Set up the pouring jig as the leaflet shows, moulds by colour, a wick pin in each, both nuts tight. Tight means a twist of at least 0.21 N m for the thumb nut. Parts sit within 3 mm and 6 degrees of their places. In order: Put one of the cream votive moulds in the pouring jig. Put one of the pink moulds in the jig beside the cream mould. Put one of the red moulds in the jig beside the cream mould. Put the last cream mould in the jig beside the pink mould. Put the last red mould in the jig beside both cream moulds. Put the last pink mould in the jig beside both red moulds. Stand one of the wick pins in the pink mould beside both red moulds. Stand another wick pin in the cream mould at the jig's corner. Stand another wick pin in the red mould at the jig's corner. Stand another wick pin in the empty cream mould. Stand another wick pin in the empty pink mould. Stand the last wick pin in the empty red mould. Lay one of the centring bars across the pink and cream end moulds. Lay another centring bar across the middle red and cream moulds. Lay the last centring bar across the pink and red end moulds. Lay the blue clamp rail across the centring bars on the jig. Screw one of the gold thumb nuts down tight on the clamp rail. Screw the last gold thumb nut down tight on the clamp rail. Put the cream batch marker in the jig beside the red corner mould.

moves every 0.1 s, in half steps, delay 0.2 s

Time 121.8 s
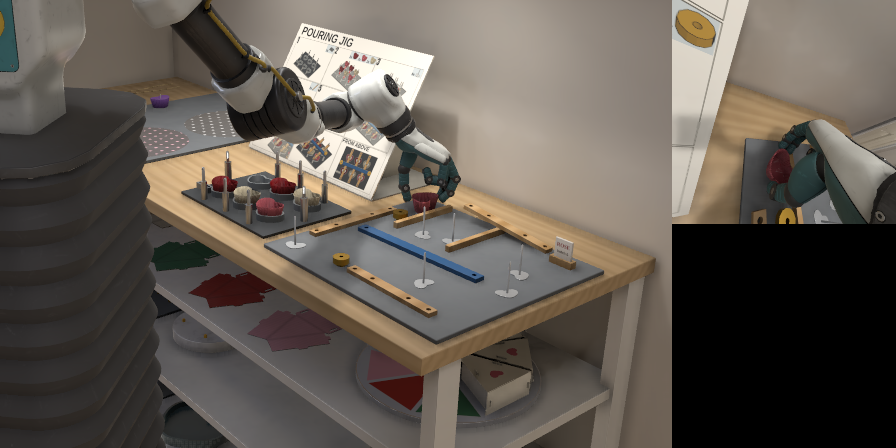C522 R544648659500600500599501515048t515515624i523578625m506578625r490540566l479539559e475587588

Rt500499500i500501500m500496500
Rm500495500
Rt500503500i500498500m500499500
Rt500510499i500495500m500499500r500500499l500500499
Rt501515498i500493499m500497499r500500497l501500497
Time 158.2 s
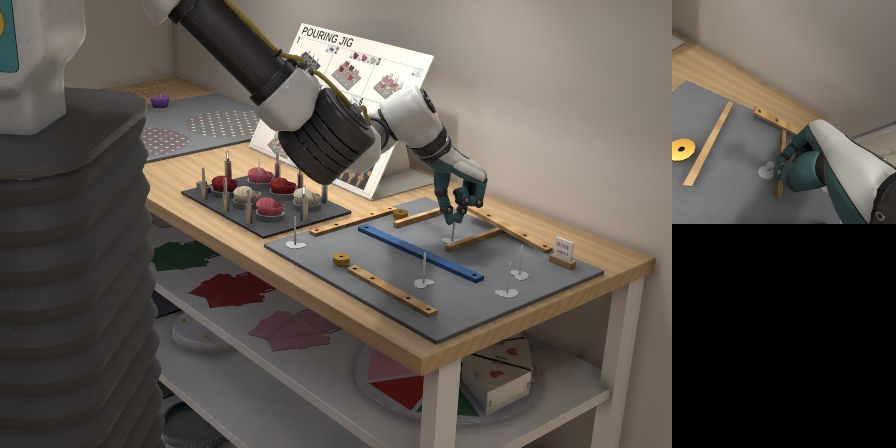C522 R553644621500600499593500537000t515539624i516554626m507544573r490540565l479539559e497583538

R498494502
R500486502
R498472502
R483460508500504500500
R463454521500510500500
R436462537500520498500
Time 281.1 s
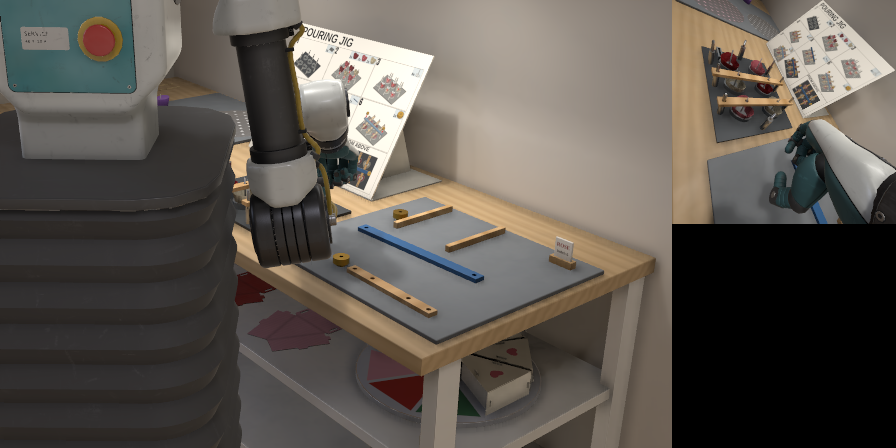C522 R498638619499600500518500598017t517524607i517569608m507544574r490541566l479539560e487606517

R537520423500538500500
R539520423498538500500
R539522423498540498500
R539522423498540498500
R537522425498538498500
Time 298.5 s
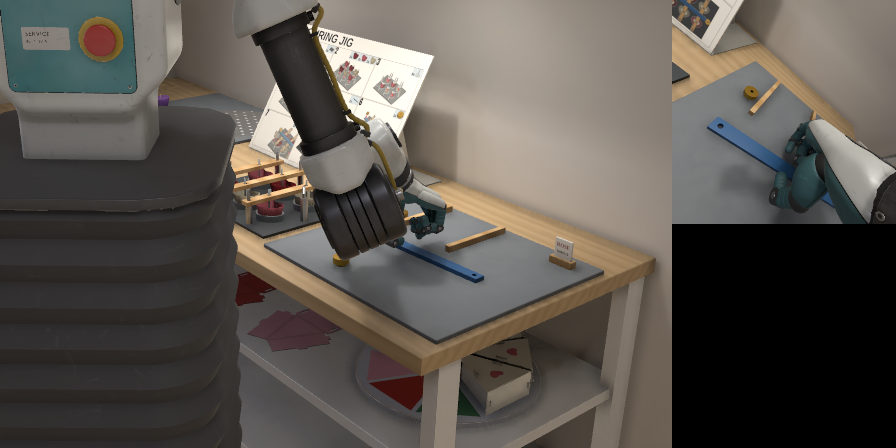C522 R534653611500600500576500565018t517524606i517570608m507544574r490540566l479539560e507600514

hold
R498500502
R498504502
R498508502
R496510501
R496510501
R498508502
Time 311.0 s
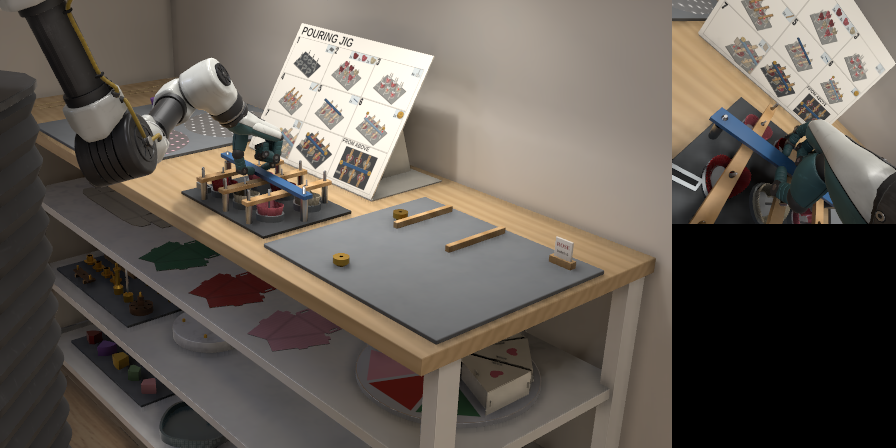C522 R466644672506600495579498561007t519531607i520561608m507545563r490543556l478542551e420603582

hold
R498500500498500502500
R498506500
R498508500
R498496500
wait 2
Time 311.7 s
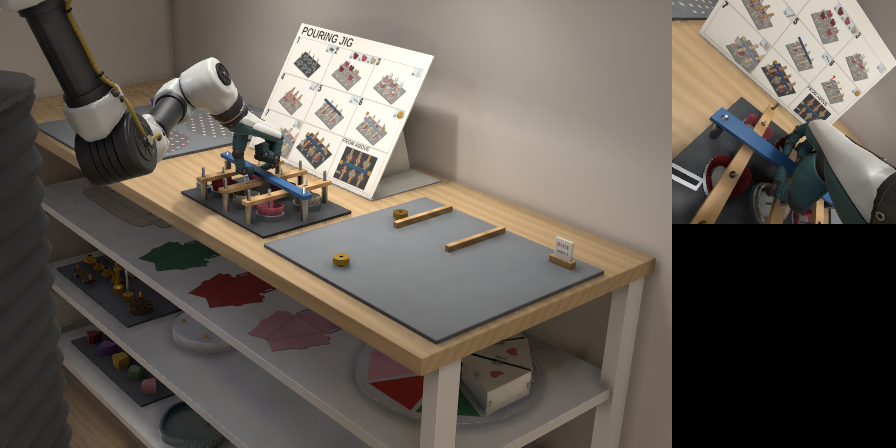C522 R466644672505600495579499561007t519531607i520561608m507545563r490543556l478542551e420603582

hold
hold
hold
R498494500
R498490500
hold
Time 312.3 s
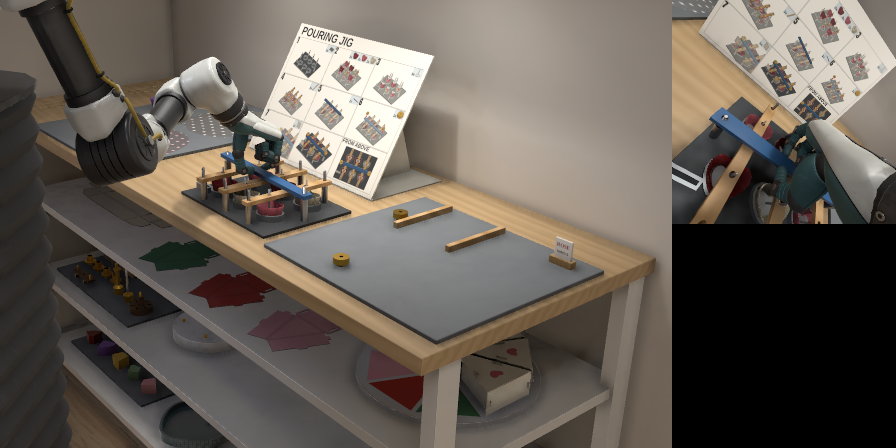C522 R466644672505600495579499561007t519531607i520561608m507545563r490543556l478542551e420603582

hold
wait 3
R498496500498500500500
R498496498490500499500
R496498497488500498500
R496502499
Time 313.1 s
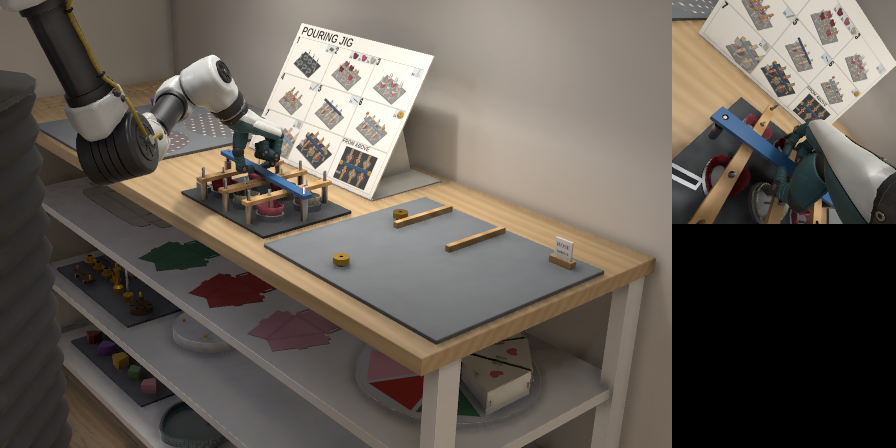C522 R466643672505600494579500561007t519531607i520561608m507545563r490543556l478542551e420603582

R498506500t502511495
R498508500
R498506500
hold
hold
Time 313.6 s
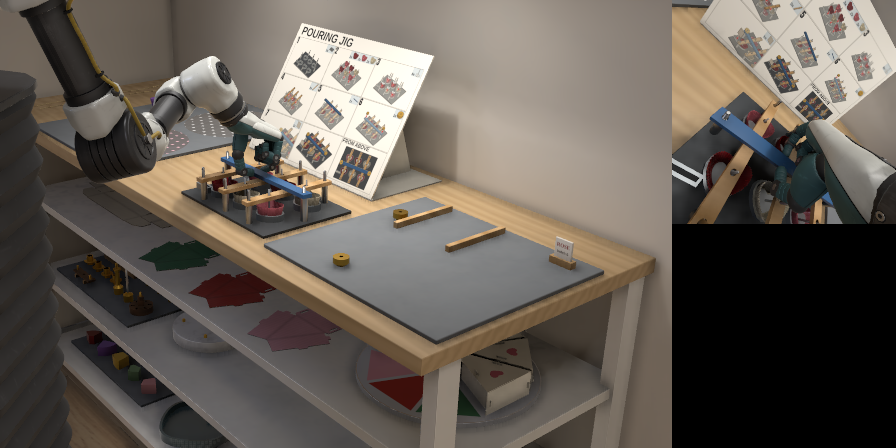C522 R466645671506599489579502561007t519531607i520561608m507545563r490543556l478542551e419603585

Rt501508496i500490495
Rt500503499i500496499
Rt500499500i500501500
Rt500496500i500503500
Rt500494500i500505500
Rt498488500i498514499m500499505r500498503l501498502
Rt498491501i498512499m500499506r500499503l501498503
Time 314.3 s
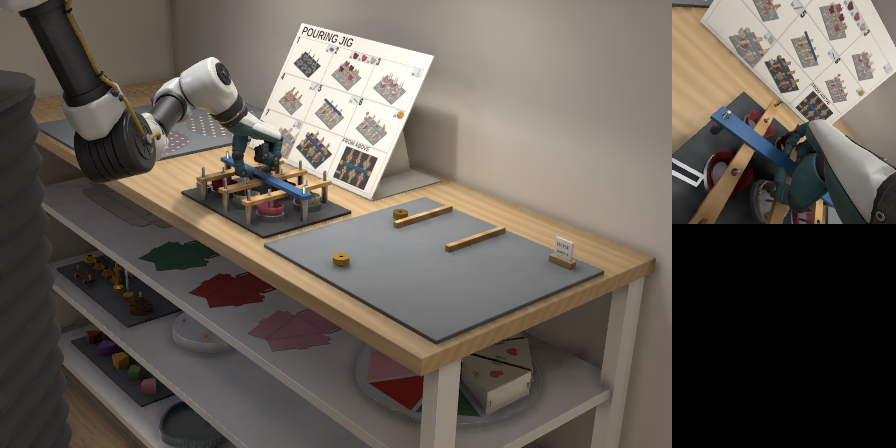C522 R466646671506599489579502561011t519528607i519563608m507545563r490543556l478542551e419603585

Rt498495499i498507499m500500506r500498507l501498506
Rm499500506l500499505
Rm499500505r500500504
Rm500499504r500500502l500500502
Rr500500502l500500502
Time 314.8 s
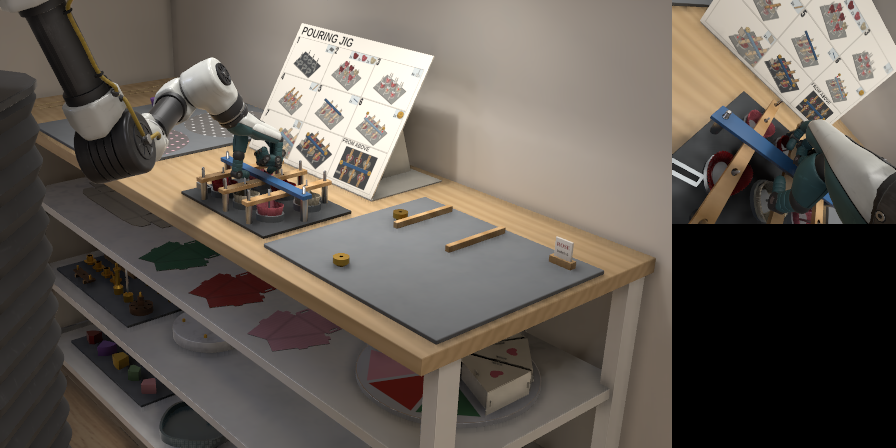C522 R466646671506599489579502561026t516519606i517575607m506544571r490541563l479539557e419603585

Rm500500501
R498494500
R498488500
R498474500r500499501
R502464498
R522460491
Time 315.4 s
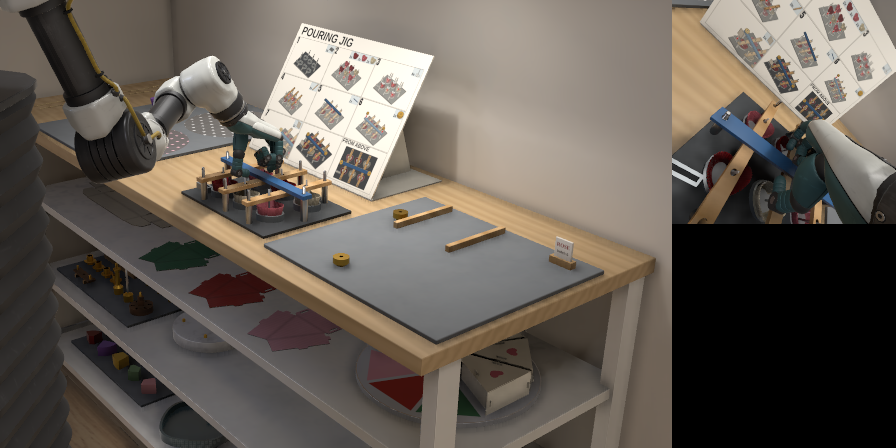C522 R466645671506599489579502561025t516519606i517575607m506544574r490541565l478539560e419603585

R545464480502498500500
R573468468504496501500
R593472461506496503500
R603476456504496503500
R605482457504496503500
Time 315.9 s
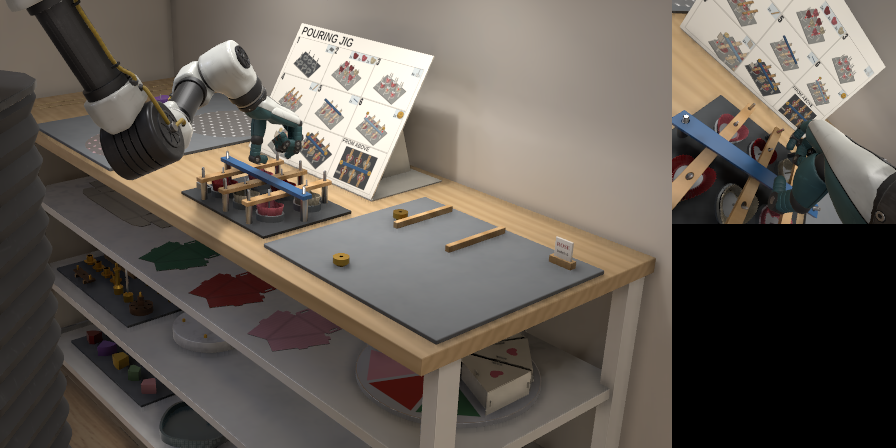C522 R477636667506599491578501563025t516519606i517575607m506544574r490540566l478539560e430599580

R603498458506496503500
R601514460506496503500
R601526460506496503500
R599532460506496503500
R597536459506496501500
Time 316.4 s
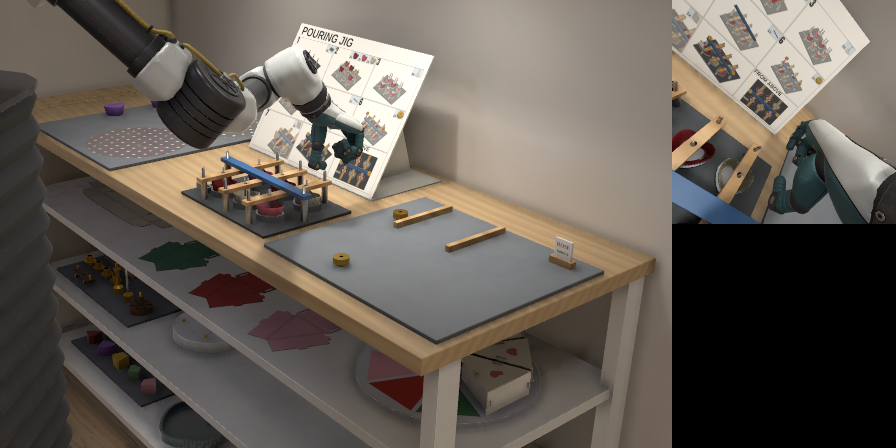C522 R505636656503600495575501566025t516519606i517575607m506544574r490540566l478539560e453581568

R595538461504496501500
R580536467504496501500
R562534475
R537534483502498500500
R517528492
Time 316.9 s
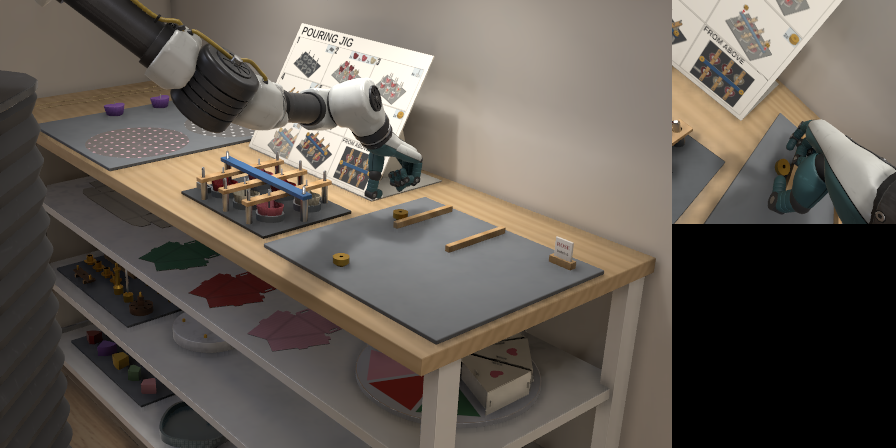C522 R529646647500600499573500568025t516519606i517575607m506544574r490540566l478539560e457577572

R505516497
hold
R496498499
hold
hold
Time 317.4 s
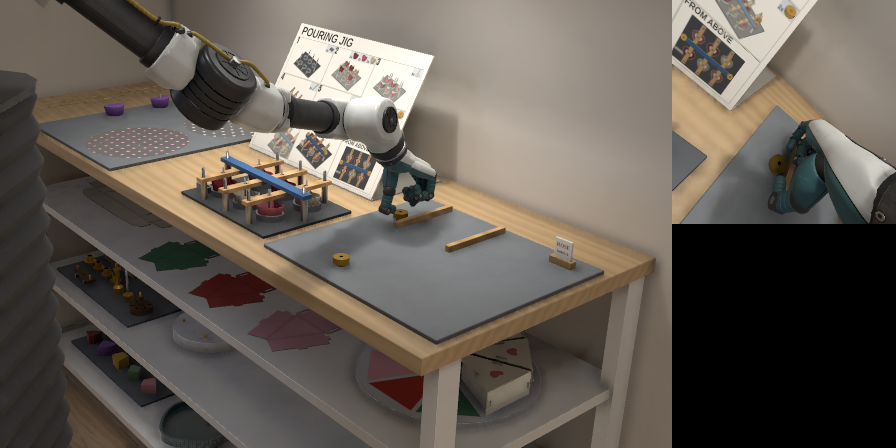C522 R533652645500600500572500569025t516519606i517575607m506544574r490540566l478539560e456578579

hold
hold
hold
R494494497
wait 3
R498506502
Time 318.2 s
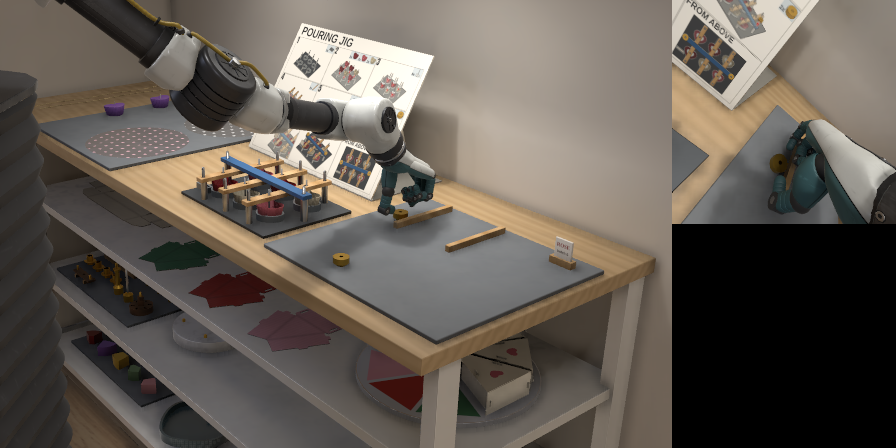C522 R533652645500600500572500569025t516519606i517575607m506544574r490540566l478539560e456578579

R498516502
R496518501
R496512499
R496506499
R494500499
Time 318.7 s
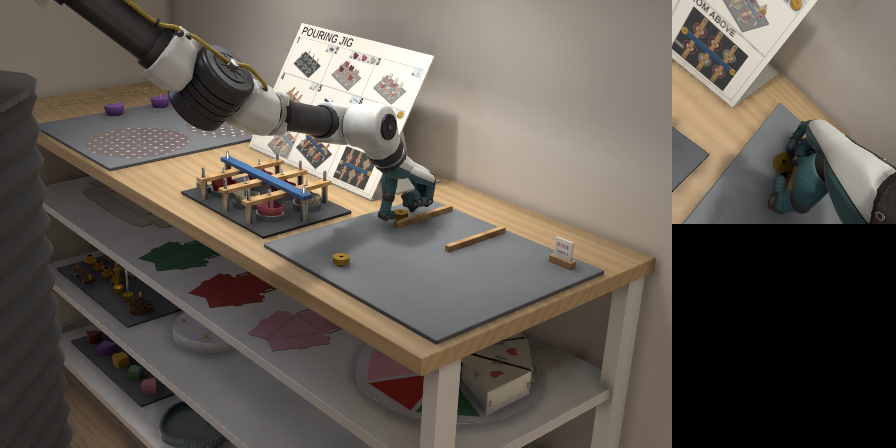C522 R533655645500600500572500569025t516519606i517575607m506544574r490540566l478539560e455579582

hold
hold
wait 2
Rt500504500i500495500
hold
Ri500495500
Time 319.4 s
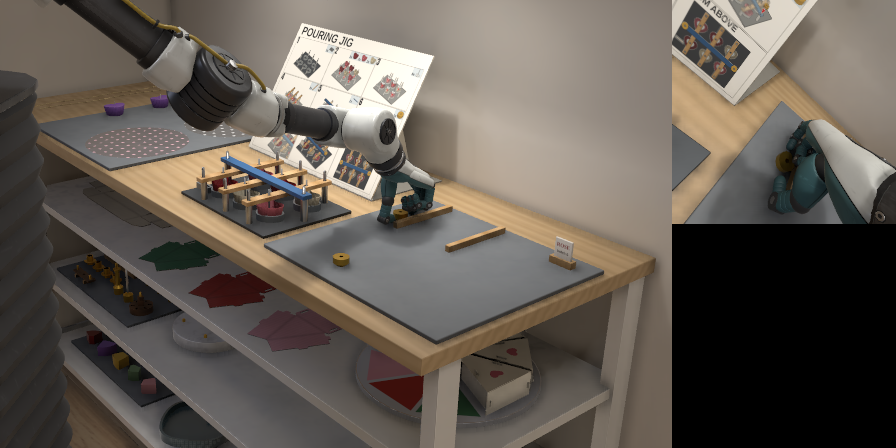C522 R533656646500600500572500569025t516519606i517575607m506544574r490540566l478539560e454580584

Rt501502500i501495500
Ri501495500
Rt501503500i501495500
Rt500503500i500495500
Rt500504500i500495500
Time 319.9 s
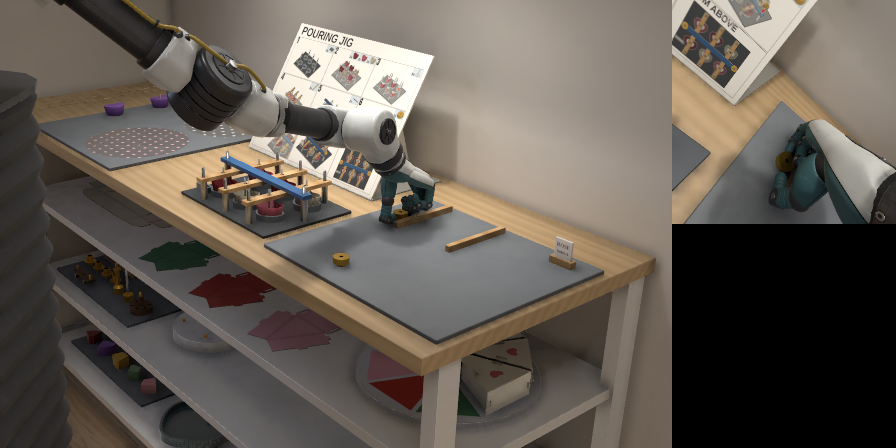C522 R533656646500600500572500569017t517523606i518567607m506544574r490540566l478539560e454580584

Rt499500500i500499500
Rt500502499i500497498m500500499r500501498l501500499
Rt500505498i501495497m500500497r500500497l501500497
Rr500500497
Rt500506498i501493497m500500497r500500497l501500497
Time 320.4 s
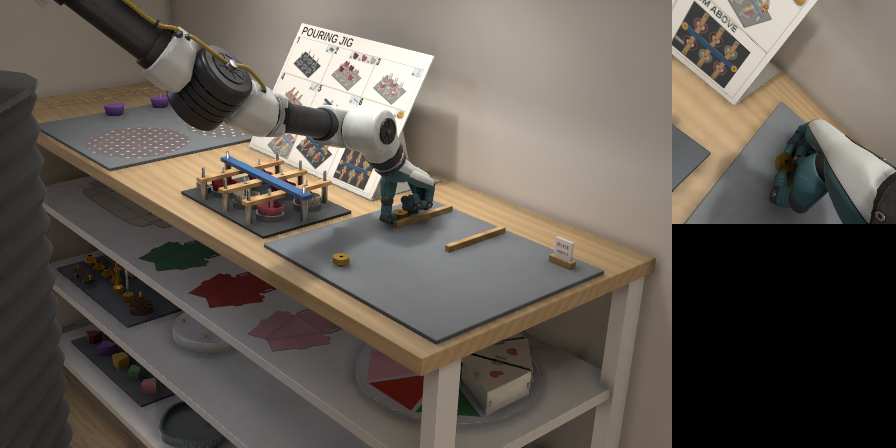C522 R533656646500600500572500569014t517525606i518564608m506544574r490540566l478539560e454580584

Rm500500497r500500497l501501497
Rm500500497r500500497
Rm500500497r500500497l500500498
Rm500500497r500500497l500500498
hold
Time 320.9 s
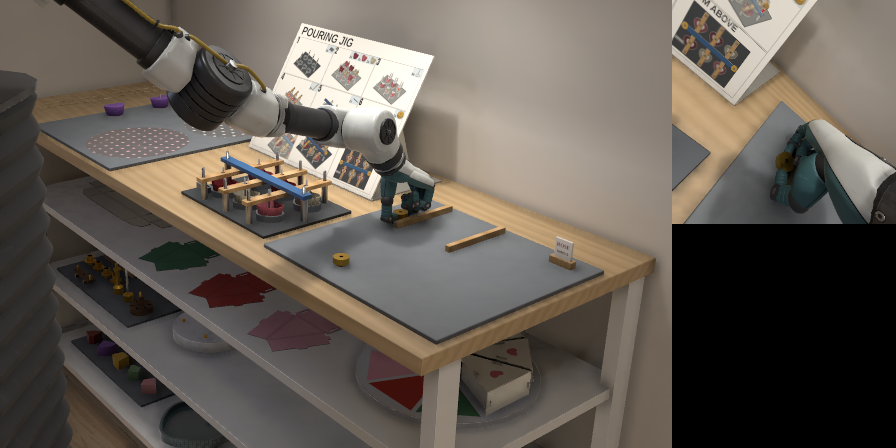C522 R533656646500600500573500569011t517528606i518564607m506544569r490540561l479540555e454580584

R498488500m500500497r500501498l500501498
R498478500
R492462503
R479448507500498500500t500504498m500501498r499501499l500501499
R457440520
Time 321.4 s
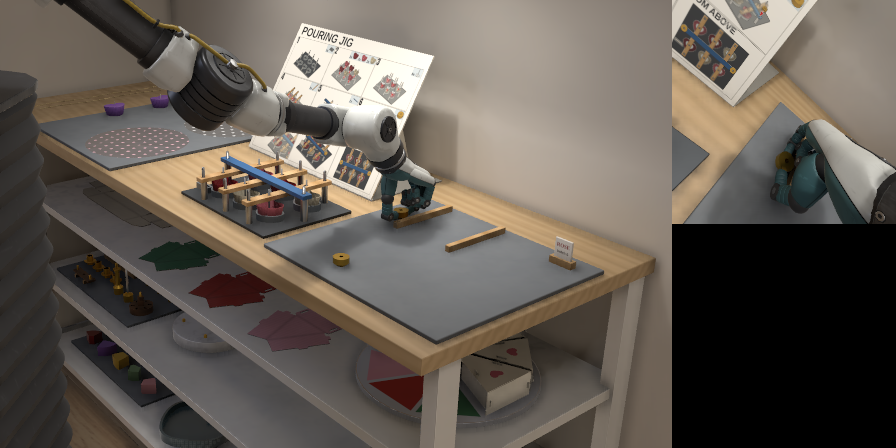C522 R533655646500600500573500569011t517528606i518564608m506544564r491541558l479540552e455579582

R428442534500496500500
R410446548500494500500r500501499
R406448551500494500500
R405452553500494502500
R403456553500494502500
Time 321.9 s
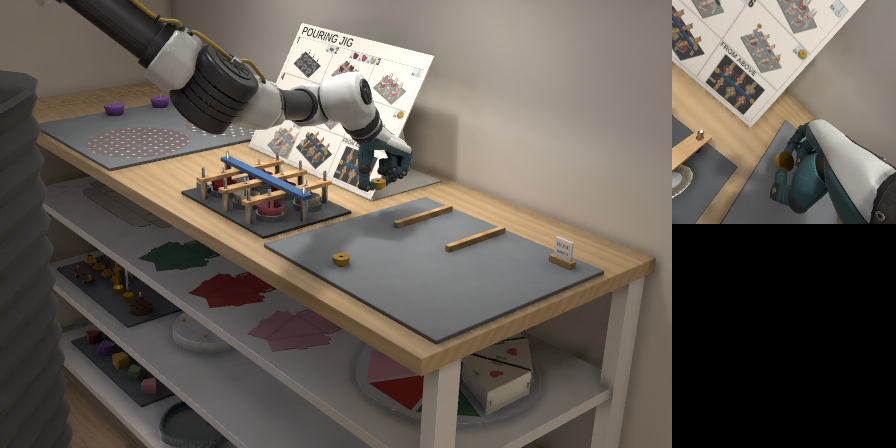C522 R520642652501600500570500571012t518528607i518564608m506545563r490542557l478541551e457577570

R403464555500494500500
R399478556500494500500
R397492558500494502500
R399498558500494502500
R399498558500494500500
